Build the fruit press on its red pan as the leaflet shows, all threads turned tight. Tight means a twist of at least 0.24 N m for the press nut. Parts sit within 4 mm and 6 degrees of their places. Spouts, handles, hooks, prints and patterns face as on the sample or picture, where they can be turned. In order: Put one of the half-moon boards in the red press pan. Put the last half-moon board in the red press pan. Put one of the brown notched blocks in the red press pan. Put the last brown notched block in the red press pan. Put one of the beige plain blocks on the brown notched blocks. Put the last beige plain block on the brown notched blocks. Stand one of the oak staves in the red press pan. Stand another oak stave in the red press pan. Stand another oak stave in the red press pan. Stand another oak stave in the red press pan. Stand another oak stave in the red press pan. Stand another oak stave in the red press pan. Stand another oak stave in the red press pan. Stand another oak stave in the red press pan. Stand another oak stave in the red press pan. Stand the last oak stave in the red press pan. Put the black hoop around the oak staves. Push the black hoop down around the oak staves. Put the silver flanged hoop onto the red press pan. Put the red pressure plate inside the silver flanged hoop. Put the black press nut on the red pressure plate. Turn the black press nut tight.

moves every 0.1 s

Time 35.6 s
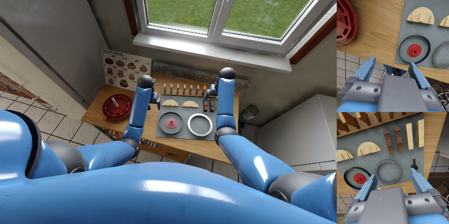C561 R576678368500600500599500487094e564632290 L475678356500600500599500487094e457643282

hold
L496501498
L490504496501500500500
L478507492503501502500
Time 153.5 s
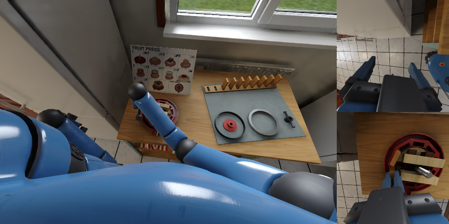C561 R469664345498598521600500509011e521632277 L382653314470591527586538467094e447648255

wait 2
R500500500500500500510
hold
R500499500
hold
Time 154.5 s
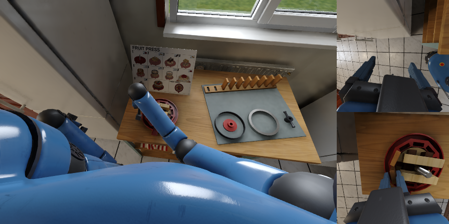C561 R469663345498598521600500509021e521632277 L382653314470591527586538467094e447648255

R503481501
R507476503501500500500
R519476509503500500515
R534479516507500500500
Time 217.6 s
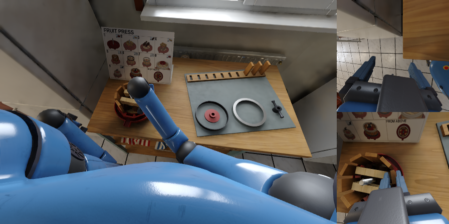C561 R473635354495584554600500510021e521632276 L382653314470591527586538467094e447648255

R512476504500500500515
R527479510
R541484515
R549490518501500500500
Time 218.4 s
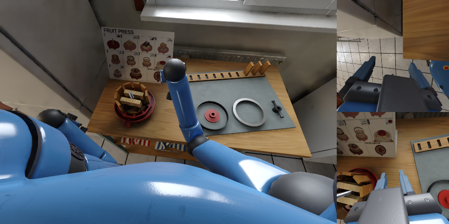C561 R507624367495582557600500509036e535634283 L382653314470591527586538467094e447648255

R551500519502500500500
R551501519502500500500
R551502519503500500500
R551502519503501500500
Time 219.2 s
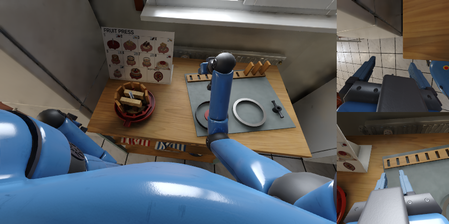C561 R553626383494577564600500510036e556635287 L382653314470591527586538467094e447648255

R551503519503501500500
R551504519503500500500
R551505519502500500500
R551504519503501500500
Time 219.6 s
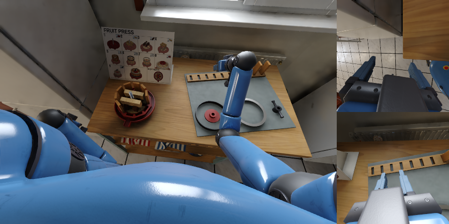C561 R575628392494575566600500509036e567632290 L382653314470591527586538467094e447648255

R551504519503501500500
R550505519502500500500
R550506519502500500500
R550506519
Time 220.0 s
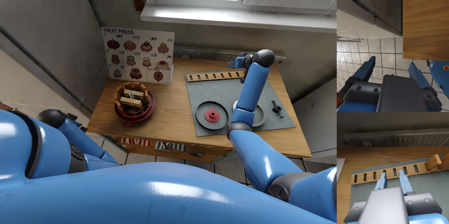C561 R598631401494572569600500509036e577626294 L382653314470591527586538467094e447648255

R551506519
R551506519
R549506519
R546506517
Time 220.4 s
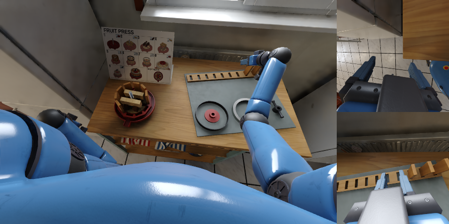C561 R621634409494572569600500509036e589615301 L382653314470591527586538467094e447648255

R541505515
R529503511
R517502507
R507501503
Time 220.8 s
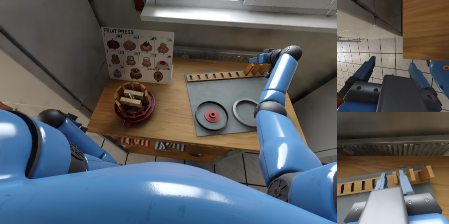C561 R634636414494572569600500509036e597604305 L382653314470591527586538467094e447648255

hold
R499499500
hold
hold
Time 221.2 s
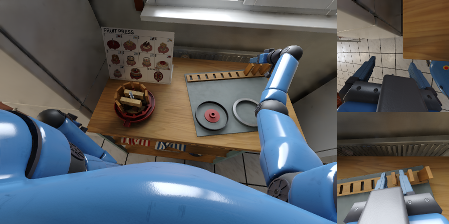C561 R635636414494572569600500509036e597604306 L382653314470591527586538467094e447648255

R500504500
R500509501
R499514501
R499515501
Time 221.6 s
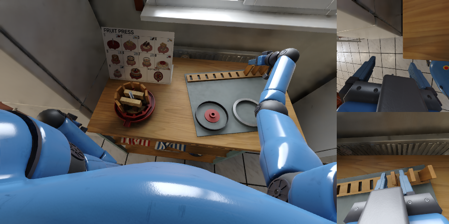C561 R635640414494572569600500509036e597604305 L382653314470591527586538467094e447648255

R499513500
R500508500
R500505500
R500501500
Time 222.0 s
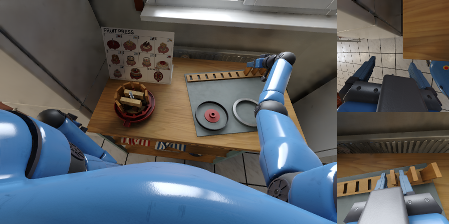C561 R635644415494572569600500509036e597604305 L382653314470591527586538467094e447648255

hold
R500499499500500499464
hold
hold
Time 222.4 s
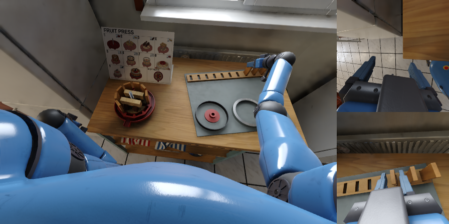C561 R635644414495572569600499509036e597605305 L382653314470591527586538467094e447648255

hold
hold
hold
hold
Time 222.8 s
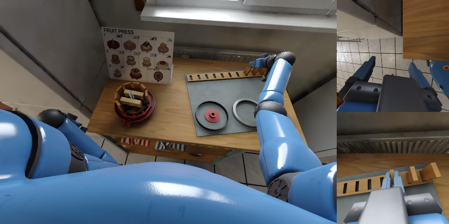C561 R635644414495572569600499509011e597605305 L382653314470591527586538467094e447648255

hold
R500498500
R500492500
R499484500
R493478497500499500500
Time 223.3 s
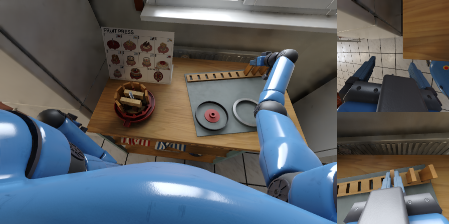C561 R634639414495572569600499509011e597604305 L382653314470591527586538467094e447648255

R485475494
R471477487500497501500
R458481481500494501500
R451486478501491500500
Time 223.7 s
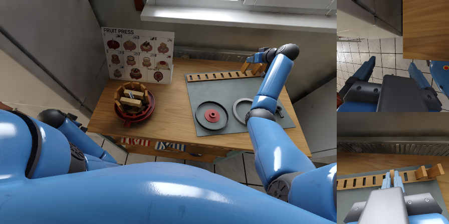C561 R620630408490572569599499515011e591613302 L382653314470591527586538467094e447648255

R449489477501489500500
R449491476500488501500
R449492475500488501500
R449494475500488501500
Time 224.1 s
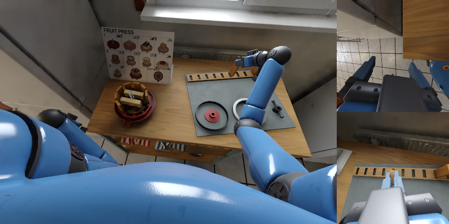C561 R597626397478571567595499532011e583623296 L382653314470591527586538467094e447648255

R449494475501488501500
R449494474501487501500
R449495473500487500500
R449495474500487500500
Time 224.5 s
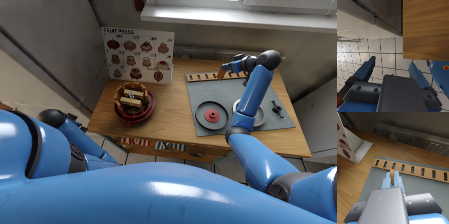C561 R575623386466570563588499548011e575630290 L382653314470591527586538467094e447648255

R448495474500488501500
R448495474500488501500
R449496474500487501500
R449496473501487501500
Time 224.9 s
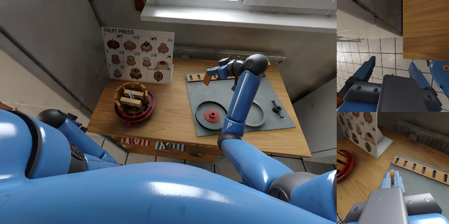C561 R553621374455570556577499563011e568635285 L382653314470591527586538467094e447648255

R449495473501487501500
R450495474500488501500
R449495474500488501500
R449495474500487501500
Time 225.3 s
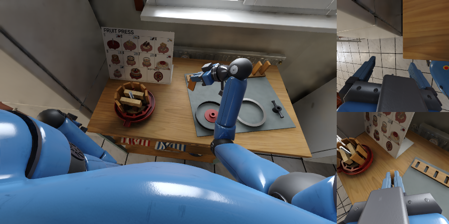C561 R530619363445569547565499576011e560637281 L382653314470591527586538467094e447648255

R449495475500487501500
R449495475500488501500
R449495475500488501500
R450494476500488501500
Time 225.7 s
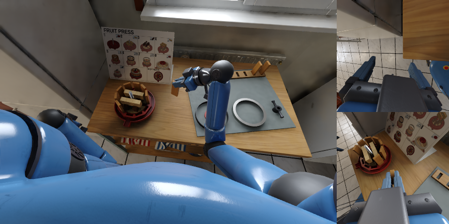C561 R507617352437568536549500587011e552638280 L382653314470591527586538467094e447648255

R450495476500488501500
R449495477501488501500
R448495478501488501500
R448496479500488501500
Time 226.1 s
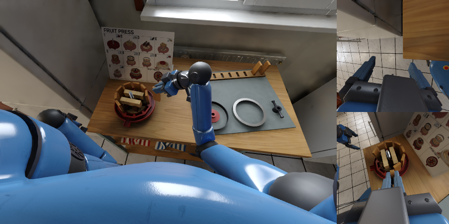C561 R484615342430568525533499594011e543637279 L382653314470591527586538467094e447648255

R448498480500489501500
R449500482500492501500
R449503483500494501500
R451510486
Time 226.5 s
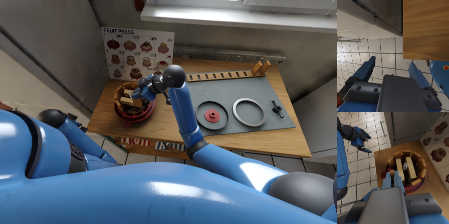C561 R461616334427567516521500598011e533636279 L382653314470591527586538467094e447648255

R455519490500499500500
R468528494
R482532497
R493527499
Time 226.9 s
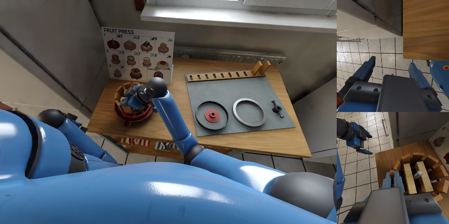C561 R449628331428567516521500598011e530637273 L382653314470591527587538467094e447648255

R499518500
R501509501
hold
hold
hold
